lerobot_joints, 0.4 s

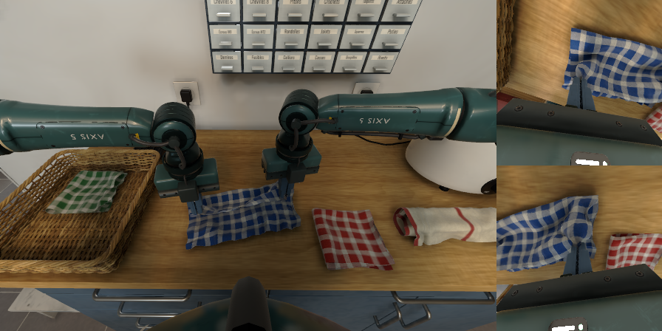R joints 97 29 -101 102 -87 81 -119, 444 -86 978, 2 0 -100, 19 -98 0, 2. L joints 97 37 -101 115 -89 82 -91, 398 115 976, 2 1 -100, 20 -98 0, 2. Torso joints 424. Base. Head 0 42. Camera 113 0 1359, 74 0 -67, 0 -100 0
{"right_j1.pos": 97.4, "right_j2.pos": 29.1, "right_j3.pos": -101.3, "right_j4.pos": 102.2, "right_j5.pos": -86.6, "right_j6.pos": 80.6, "right_j7.pos": -118.5, "right_grip.pos": 2, "left_j1.pos": 96.8, "left_j2.pos": 36.8, "left_j3.pos": -100.6, "left_j4.pos": 114.6, "left_j5.pos": -88.8, "left_j6.pos": 82.0, "left_j7.pos": -91.4, "left_grip.pos": 1, "t1.pos": 423.9, "forward.pos": 0.0, "left.pos": 0.0, "turn_left.pos": 0.0, "pan.pos": 0.1, "tilt.pos": 42.0}

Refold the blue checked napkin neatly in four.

{"right_j1.pos": 95.2, "right_j2.pos": 30.6, "right_j3.pos": -102.8, "right_j4.pos": 105.6, "right_j5.pos": -88.6, "right_j6.pos": 78.9, "right_j7.pos": -117.2, "right_grip.pos": 0, "left_j1.pos": 94.2, "left_j2.pos": 36.2, "left_j3.pos": -102.1, "left_j4.pos": 117.1, "left_j5.pos": -91.3, "left_j6.pos": 80.3, "left_j7.pos": -87.4, "left_grip.pos": 0, "t1.pos": 423.9, "forward.pos": 0.0, "left.pos": 0.1, "turn_left.pos": 0.0, "pan.pos": 0.1, "tilt.pos": 42.0}
